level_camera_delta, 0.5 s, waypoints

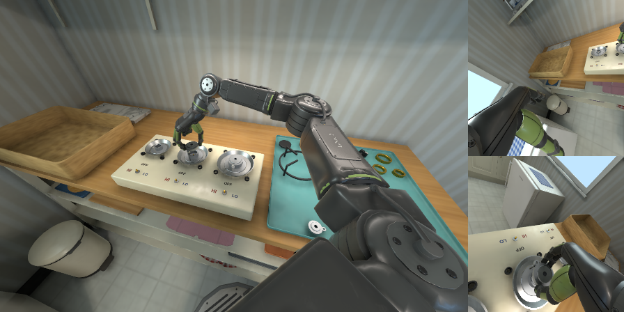R -159 369 458, 2 100 -2, -96 1 -28, 41, tips 15 18 124, 24 74 125, 6 74 125, -10 43 56, -22 42 51. L -478 71 -45, 0 100 0, 52 0 -85, 96, tips 15 12 123, 21 -106 124, 4 -106 125, -13 -107 122, -28 -104 102. Base. Head -32 43. Camera 1360, 0 68 73, 100 0 0

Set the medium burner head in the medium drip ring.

R494511505501503500485t502520495i499490498m500490497r500500500l500500500 L501500499 B500500500
